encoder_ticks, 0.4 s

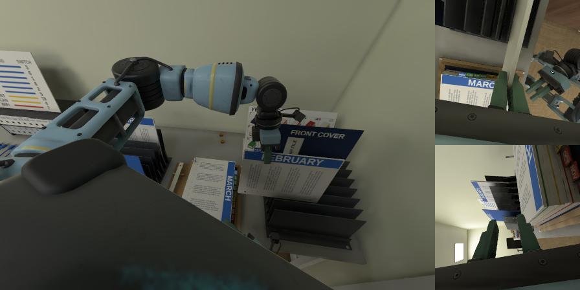R joints 2 13 -42 104 90 -31 -5, 274 101 120, 29 96 -5, 11 -8 -99, 30. L joints 107 27 -97 94 105 -76 -3, 459 62 299, -9 -23 -97, -91 -37 17, 5. Torso joints 504. Base. Head 30 45. Camera 102 40 681, 61 35 -71, 50 -87 0
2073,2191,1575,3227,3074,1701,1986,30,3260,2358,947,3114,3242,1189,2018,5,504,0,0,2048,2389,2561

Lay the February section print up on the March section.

2135,2238,1559,3329,2889,1693,2001,30,3281,2585,936,3292,3245,1171,1970,0,504,0,0,2048,2390,2561
